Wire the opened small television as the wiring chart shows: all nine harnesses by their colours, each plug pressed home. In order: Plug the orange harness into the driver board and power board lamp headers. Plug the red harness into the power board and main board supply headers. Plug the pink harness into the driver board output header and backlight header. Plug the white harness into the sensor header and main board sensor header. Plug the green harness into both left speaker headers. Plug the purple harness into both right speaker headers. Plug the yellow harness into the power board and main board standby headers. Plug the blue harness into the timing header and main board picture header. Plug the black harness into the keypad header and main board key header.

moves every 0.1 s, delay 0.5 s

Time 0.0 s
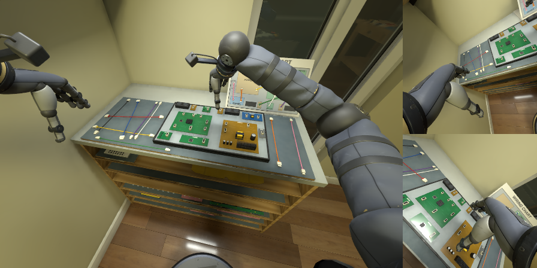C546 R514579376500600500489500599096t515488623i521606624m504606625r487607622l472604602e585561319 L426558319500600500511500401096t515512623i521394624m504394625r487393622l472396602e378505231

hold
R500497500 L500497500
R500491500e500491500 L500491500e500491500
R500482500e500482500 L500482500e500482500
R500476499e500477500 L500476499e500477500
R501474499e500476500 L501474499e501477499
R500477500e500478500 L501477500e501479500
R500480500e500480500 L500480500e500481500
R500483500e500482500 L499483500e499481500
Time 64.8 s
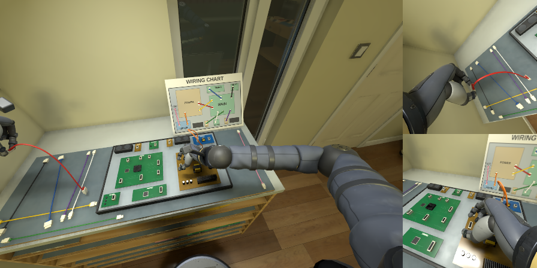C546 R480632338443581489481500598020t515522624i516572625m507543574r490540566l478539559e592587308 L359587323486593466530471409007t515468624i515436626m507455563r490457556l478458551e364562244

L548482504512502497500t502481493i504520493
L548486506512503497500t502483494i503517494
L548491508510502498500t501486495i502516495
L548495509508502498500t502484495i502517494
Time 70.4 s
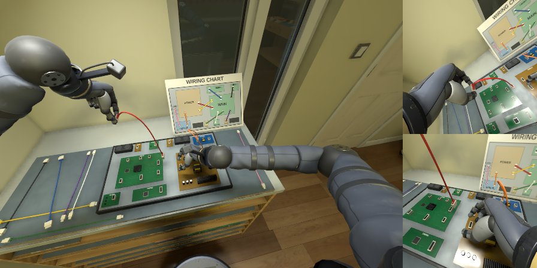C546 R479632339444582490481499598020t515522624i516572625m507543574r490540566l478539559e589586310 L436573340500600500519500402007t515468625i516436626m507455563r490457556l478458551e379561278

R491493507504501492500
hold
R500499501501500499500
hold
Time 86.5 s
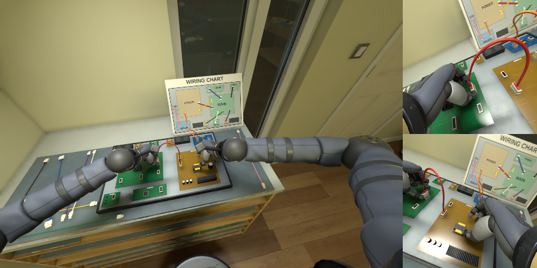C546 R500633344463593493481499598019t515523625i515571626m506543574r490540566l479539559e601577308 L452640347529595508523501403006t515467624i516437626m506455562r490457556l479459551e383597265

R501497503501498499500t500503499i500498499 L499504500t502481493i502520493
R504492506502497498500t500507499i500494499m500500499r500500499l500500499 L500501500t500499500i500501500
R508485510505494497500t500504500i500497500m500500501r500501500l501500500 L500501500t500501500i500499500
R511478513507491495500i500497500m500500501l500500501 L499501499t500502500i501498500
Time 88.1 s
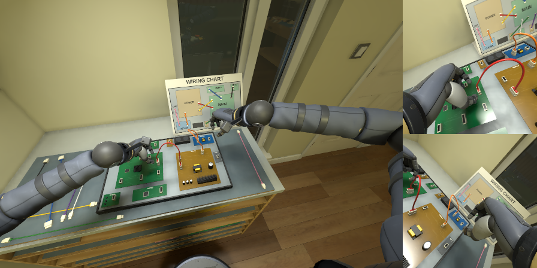C546 R521605365486597519438476575012t515528624i515566625m507543574r490540566l478539560e613554302 L452622344534593510523502403019t515477624i515429625m506456572r490460565l479461557e379590263

R526507524512487492500e502497497 L537479492500501496500t500501501i500499501m500500502r500500501
R521514520512488493500 L542491492501501497500t500498500i500503500m500500501
R515522516511488493500 L542507492501501497500t500501500i500499500e526513519
R512527514511487492500 L537520492500500497500t500501500
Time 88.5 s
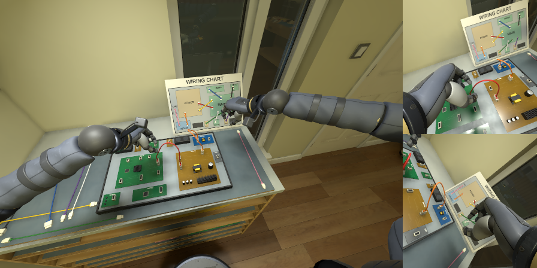C546 R533604376491595530425473560012t515528624i515566625m507543574r490540566l478539560e617550298 L461604341543590511522501402012t515473623i516434625m506456573r490460565l479461559e380586270

R509530512512487492500 L530531491500500496500
R508530511512487492500 L525538491501501496500
R508529512512487492500 L523541491501501496500
R509530512512487492500 L523541491501500496500
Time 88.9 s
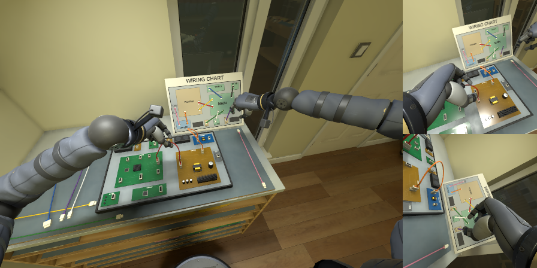C546 R543611386494588546411474538012t515528624i515566625m507543574r490540566l478539560e617552297 L480601337548587511521501402012t515473624i516434625m506457574r490460566l479461559e390590280

R509531511512487492500 L521539491501500496500e511523487
R510530512511487492500 L520536492500500496500e510519488
R509529512511487492500 L515528494500500497500e509515490
R508529512512488492500 L510519496e506511493
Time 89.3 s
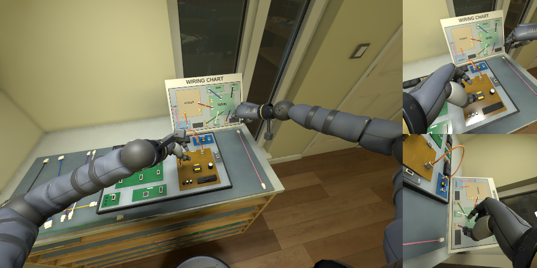C546 R547622392494581558404479519012t515528624i515566625m507543574r490540566l478539560e616566298 L491615333553584511520500402014t515473624i516433625m506457574r490460566l479461560e398601278

R508527511511489493500 L504510498501500499500
R507523510509490494500
R505516507506493496500 L500500500
R502510503504496497500
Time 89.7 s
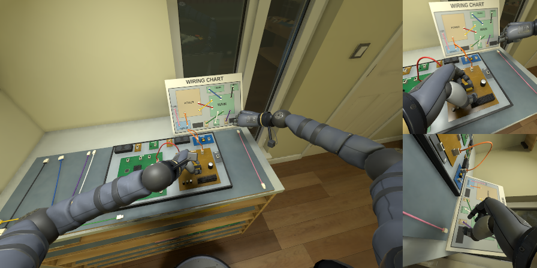C546 R551635397490572569401489497012t515528624i515566625m507543574r490540566l478539560e611581298 L499630330557581511520500402014t515473624i516433625m506457574r490460566l479461560e402610273

R501504501
L500500499
hold
hold
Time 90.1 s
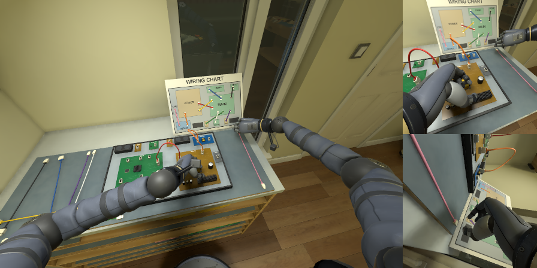C546 R553644401485563576402498482012t515528624i515566625m507543574r490540566l478539560e604589299 L501632330558581512520501402014t515473624i516433625m506457574r490460566l479461560e403611272

hold
hold
R501506499
R502513498501500500500
R501515499
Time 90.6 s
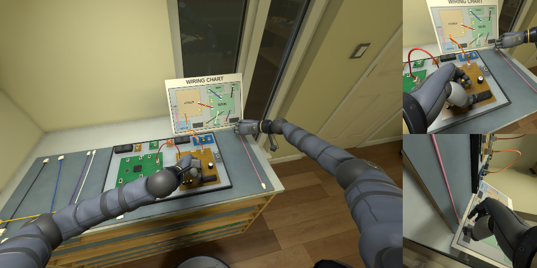C546 R554645402485562577402500481012t515528624i515566625m507543574r490540566l478539560e603590299 L501633330558581512520501402014t515473624i516433625m506457574r490460566l479461560e403611272

R501513499500501500500t500504500i500497500
R500508500t500505500i500496500
R500504500t500505500i501496500
Rt501505500i501495500
Rt501505500
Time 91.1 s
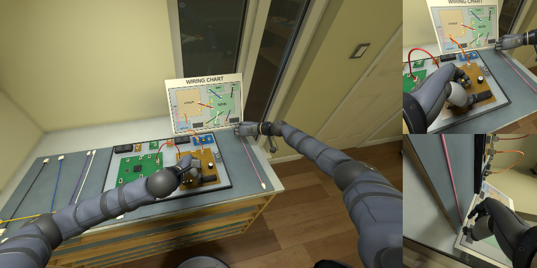C546 R554650401485561577402500481012t515528624i515566625m507543574r490540566l478539560e602593299 L501633330558581512520500402014t515473624i516433625m506457574r490460566l479461560e403611272

Rt501505500i501494500
Rt500505500i500494500
Ri501493500
Rt501505498i501493498m499500499l501500499
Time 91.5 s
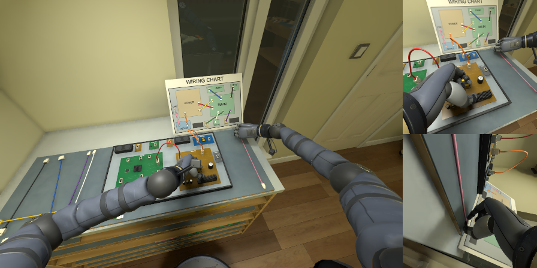C546 R554651402485561578402500481005t515533625i515563626m507543575r490540566l478539560e601594299 L501632330558581512520501402014t515473624i516433625m506457574r490460566l479461560e403611272

R501501500t502512495i503486494m500500497r500500498l501500497
R501498500499501500500t502519492i503480491r500500497
R501491498499503500500i503480492m500500497r500500497l501500497
R500483497498504500500t502516494i503484494m500500497r500500497l501500497e514486498
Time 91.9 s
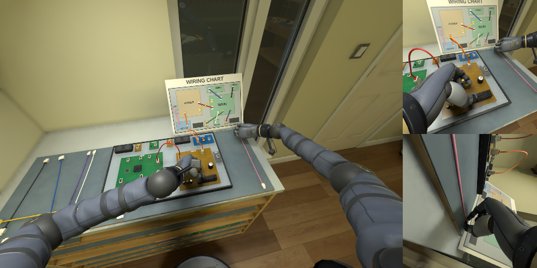C546 R554651402485561578402500481001t515536625i515561627m507543575r490540566l478539560e601594299 L501633330558581512520501402014t515473624i516433625m506457574r490460566l479461560e403611272

R500476496498505501500t501510497i502490497m500500497r500500497e517480498
R500471496497506501500t501509497i501492497m500500497r500500497l500500498
R499465495496507501500m500500497r500500497l500500498
R499460494495509502500m500500497l500501498
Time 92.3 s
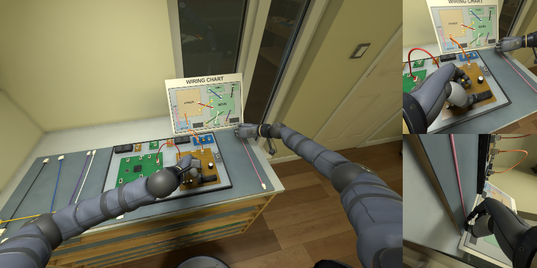C546 R554650401487562577401500483000t515537624i516559625m507544572r490540563l479539557e603593298 L501633330558581512520500402014t515473624i516433625m506457574r490460566l479461560e403611272

R499455492495511502500m500500497r500501498l500501498
R499451490494512501500e517451499
R499448489493513501500i501490497m500501497l500501499e512446501
R500449489493514501500t501511496i502488496r499501499
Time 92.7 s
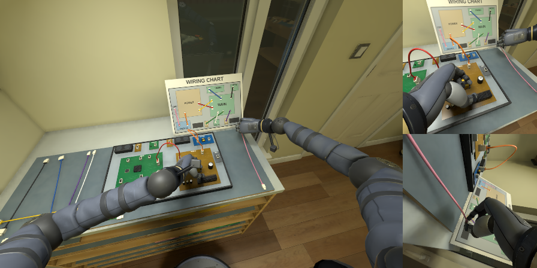C546 R554638399493565575400498492000t515537624i516560625m507544568r491539560l479539554e610583297 L501633330558581512520500402014t515473624i516433625m506457574r490460566l479461560e403611272

R501451489492515500500t502513496i503486496l500501499
R501452489491515499500t502511497i502488497r500501499
R502453488491515499500t502513496i502486495r500501499
R502455487491516498500t501511497i501488496
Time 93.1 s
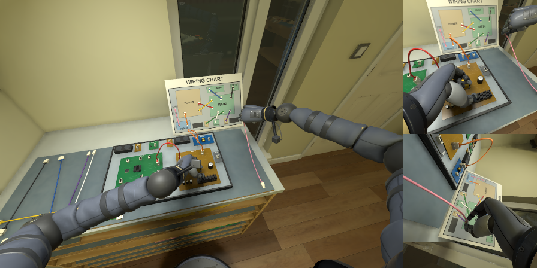C546 R555615395506572569401496513000t515537624i516560625m507545564r491540558l479541552e618563296 L501633330558581512520501402014t515473624i516433625m506457574r490460566l479461560e403611272

R501459486491516498500t502513495i502486495r500502499e496476501
R500462485492516498500t502516495i502485495
R499466484492516500500t502517494i502483494
R499470484492516501500t502519493i503481493
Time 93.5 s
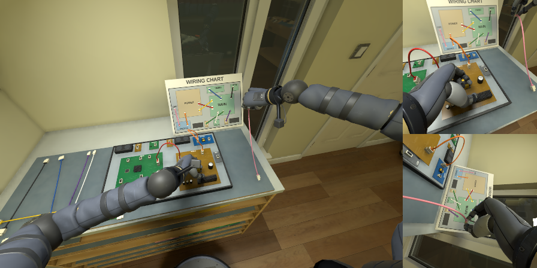C546 R556594389521580557406501534000t515537624i516559626m507545563r490541557l478541551e620549295 L501633330558581512520500402014t515473624i516433625m506457574r490460566l479461560e403611272

R498474482492515503500t502516494i503483494
R496477481493515505500t502517494i503482493
R495481481494515506500t502516495i503484494
R494484480495515508500t502514495i503485495
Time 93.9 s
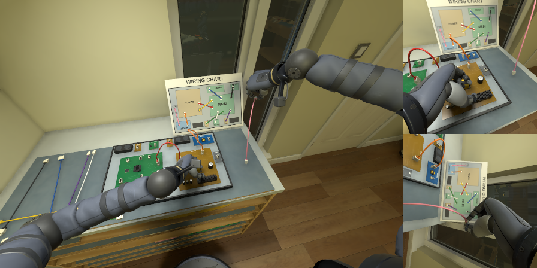C546 R557578382534585540417507555000t515537624i515560626m507545563r490543556l478541551e618540295 L501632330558581512520500402014t515473624i516433625m506457574r490460566l479461560e403611272

R493487479496514510500t501508497i501491497
R493490479497514511500
R493492478497515512500e505495492
R491494478497515512500t502509497
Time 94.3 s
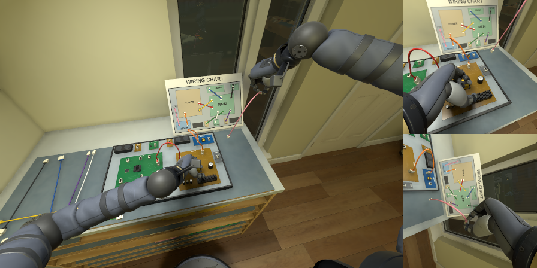C546 R555570374535590525429508570000t515537624i516559626m507545563r490543556l478541551e617535295 L501632330558581512520500402014t515473624i516433625m506457574r490460566l479461560e403611272

R489497478497514511500
R488499479497514510500
R488500482497513509500
R489501484497511509500
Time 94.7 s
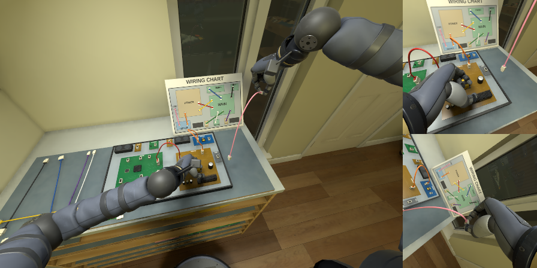C546 R552566364524596514446501584001t515536624i516559626m507545563r490543556l478541551e619533292 L501632330558581512520500402014t515473624i516433625m506457574r490460566l479461560e403611272

R490502486497509507500
R491503487497508506500
R492504490497507504500 L500499500499500500500
R493504493497505503500
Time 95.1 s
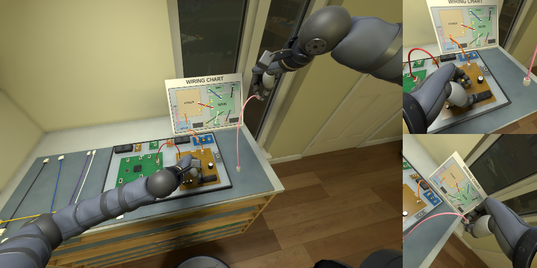C546 R547565355511599507464497593001t515536624i516559626m507545563r490543556l478541551e620533290 L501633330558581512520500402014t515473624i516433625m506457574r490460566l479461560e403611272

R494504495498503502500
R496503497499502501500
R498502499
hold
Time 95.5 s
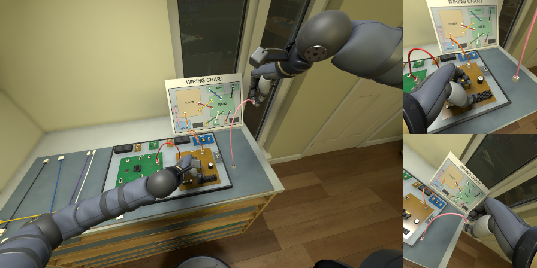C546 R542567349502600502477499597001t515536624i516559626m507545563r490543556l478541551e620533290 L501632330558581512520500402014t515473624i516433625m506457574r490460566l479461560e403611272

L500500500
hold
hold
hold
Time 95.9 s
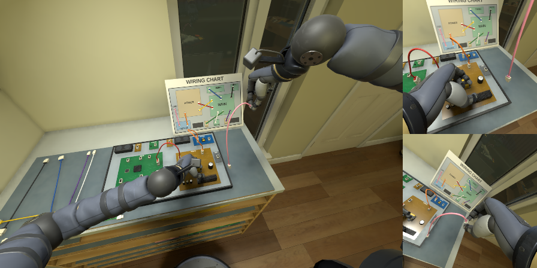C546 R540568348500600500480500598001t515536624i516559626m507545563r490543556l478541551e619533291 L501632330558581511520500402014t515473624i516433625m506457574r490460566l479461560e403611272

R500499499
hold
hold
hold
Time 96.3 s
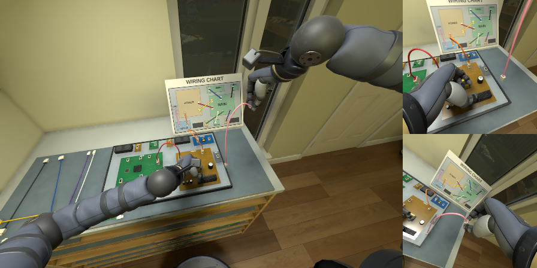C546 R540568348500600500480500598001t515536624i516559626m507545563r490543556l478541551e619533291 L501632330558581511520500402014t515473624i516433625m506457574r490460566l479461560e403611272

hold
hold
hold
hold
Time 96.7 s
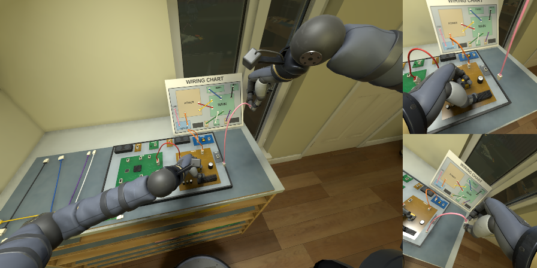C546 R540568348500600500480500598001t515536624i516559626m507545563r490543556l478541551e619533291 L501632330558581511520500402014t515473624i516433625m506457574r490460566l479461560e403611272

hold
hold
hold
hold
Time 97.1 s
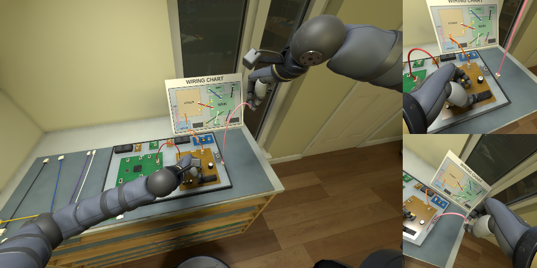C546 R540568348500600500480500598001t515536624i516559626m507545563r490543556l478541551e619533291 L501632330558581511520500402014t515473624i516433625m506457574r490460566l479461560e403611272

hold
hold
Rt500509497
hold
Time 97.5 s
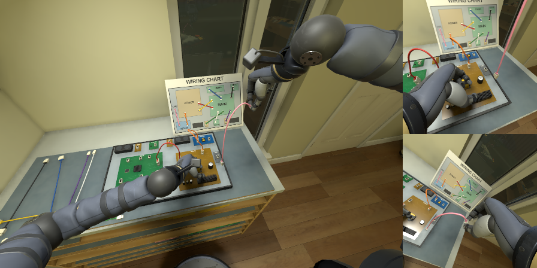C546 R540568348500600500480500598001t515536624i516559626m507545563r490543556l478541551e619533291 L501632330558581511520500402014t515473624i516433625m506457574r490460566l479461560e403611272

hold
hold
hold
hold
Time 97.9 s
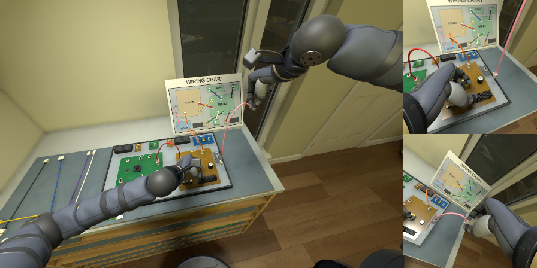C546 R540568348500600500480500598001t515536624i516559626m507545563r490543556l478541551e619533291 L501632330558581511520500402014t515473624i516433625m506457574r490460566l479461560e403611272

hold
hold
hold
hold
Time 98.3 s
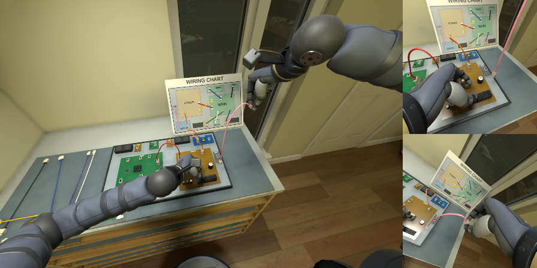C546 R540568348500600500480500598001t515536624i516559626m507545563r490543556l478541551e619533291 L501632330558581511520500402014t515473624i516433625m506457574r490460566l479461560e403611272

hold
hold
hold
hold
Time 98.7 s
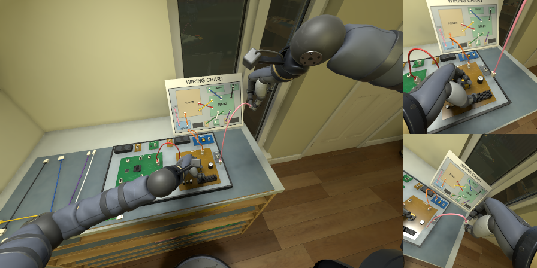C546 R540568348500600500480500598001t515536624i516559626m507545563r490543556l478541551e619533291 L501632330558581511520500402014t515473624i516433625m506457574r490460566l479461560e403611272

L503499502500500502500
L508497505500499505500
L515495510499498508500
L520494514499497511500
L523493515499497513500
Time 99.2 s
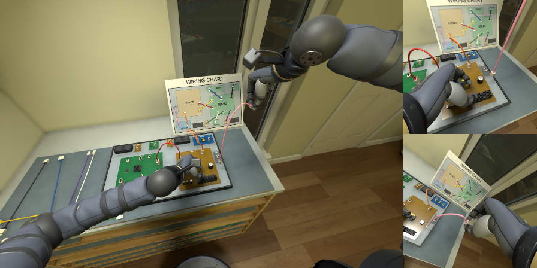C546 R540568348500600500480500598001t515536624i516559626m507545563r490543556l478541551e619533291 L501632330558581511520500402014t515473624i516433625m506457574r490460566l479461560e403611272

L522492515499496513500
L516494511500497510500
Rt502509498 L510496506500499506500e519492514
L504498502500499503500e508494508
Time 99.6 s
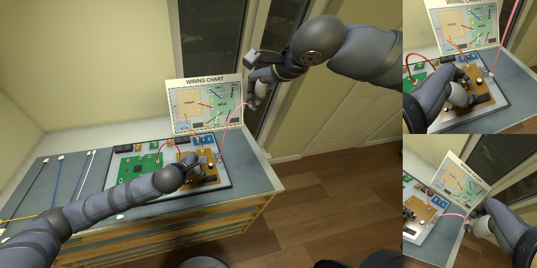C546 R540568348500600500480500598001t515536624i516559626m507545563r490543556l478541551e619533291 L505631333550586512522501402014t515473624i516433625m506457574r490460566l479461560e414610281

L501499501
R499500500
hold
hold
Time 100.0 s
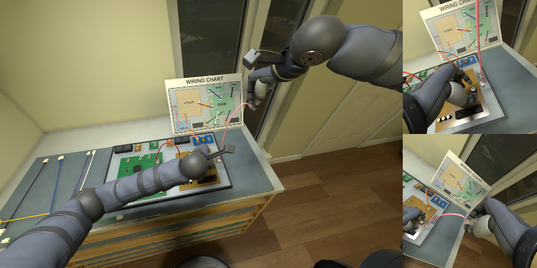C546 R540568348500600500480500598001t515536624i516559626m507545563r490543556l478541551e618533291 L512629338535593513526504403014t515473624i516433625m506457574r490460566l479461560e426607290

hold
hold
L505503504498501502500
L510506507496502505500
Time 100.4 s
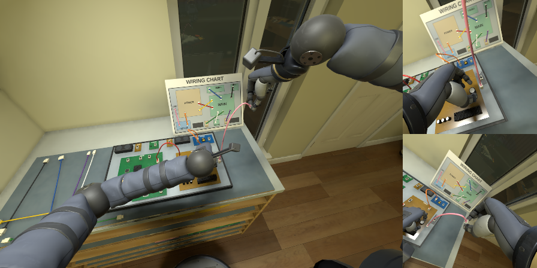C546 R540568348500600500480500598001t515536625i516559626m507545563r490543556l478541551e619533291 L513629339533593513526504404014t515473624i516433625m506457574r490460566l479461560e428606291

L514507507
L514507505499501501500t500497500i500503500
L509505503t500496500i500504500
L503502501i500504500
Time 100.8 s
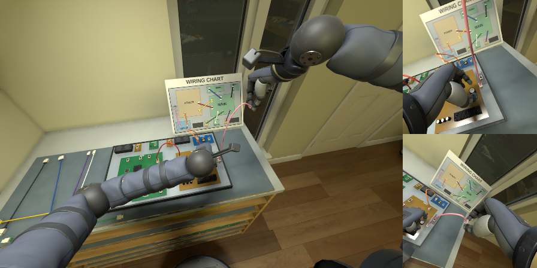C546 R540568348500600500480500598001t515536625i516559626m507545563r490543556l478541551e619533291 L513629339533594513526504404014t515473624i516433625m506457574r490460566l479461560e429606291

L501500500t500497500i500504500
Lt500497500i500504500
Lt500497500i500505500
Lt499497500i500505500
